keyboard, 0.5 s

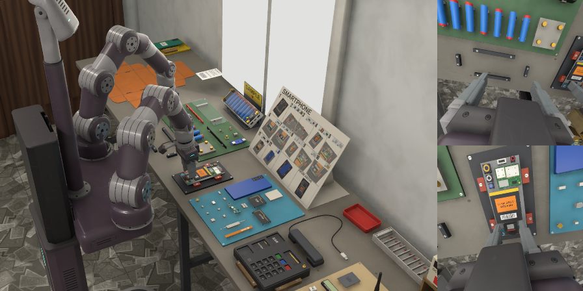R -105 1308 1692, 9 100 5, 48 0 -88, 38. L -199 1220 1922, 0 100 0, 46 0 -89, 94. Base. Camera 1354, 0 58 82, 100 0 0

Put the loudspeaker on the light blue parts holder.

R> a1 f9
